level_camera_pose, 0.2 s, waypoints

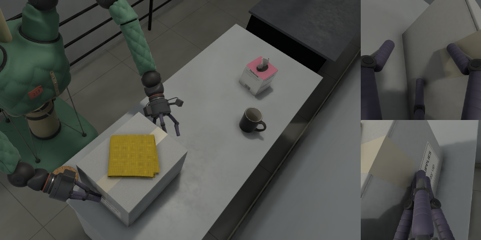R -136 1018 345, 92 36 -14, -15 0 -99, 2. L 92 1032 606, 32 36 -88, -18 -89 -43, 85. Camera 1124, 11 83 55, 99 -14 0
R466755336592536486485500401002 L523758401532536412482411457085

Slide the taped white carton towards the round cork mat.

R467756338593535488487501401000 L522759400531535412482411458084
